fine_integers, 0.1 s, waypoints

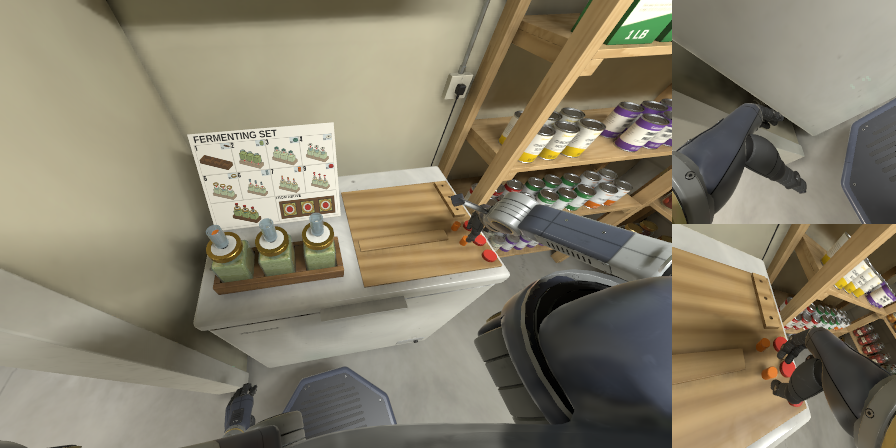R 406 -510 917, 0 0 -100, 70 -71 0, 34, tips 15 22 124, 24 71 125, 6 72 125, -10 40 66, -21 39 60. L 171 236 521, 0 0 -100, -100 1 0, 96, tips 15 12 123, 21 -106 124, 4 -106 125, -13 -107 122, -28 -104 102. Base. Head -14 52. Camera 105 -21 1482, 60 -15 -79, -25 -97 0
40611,-50969,91745,29068,11901,-50,3433,1467,2203,12386,2420,7120,12509,590,7151,12486,-979,4008,6605,-2107,3929,5973,17123,23609,52089,-22114,22270,12,9600,1508,1204,12307,2107,-10567,12423,401,-10621,12530,-1250,-10689,12154,-2810,-10438,10221,0,0,0,-2498,9014

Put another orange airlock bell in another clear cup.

40508,-51007,90596,29071,11902,-55,3438,1479,2191,12388,2417,7125,12507,588,7157,12482,-985,3993,6576,-2079,3933,5977,17128,23617,52082,-22235,22234,9,9600,1509,1204,12307,2107,-10566,12423,401,-10620,12530,-1250,-10689,12154,-2810,-10438,10221,-41,5,7,-2327,8872
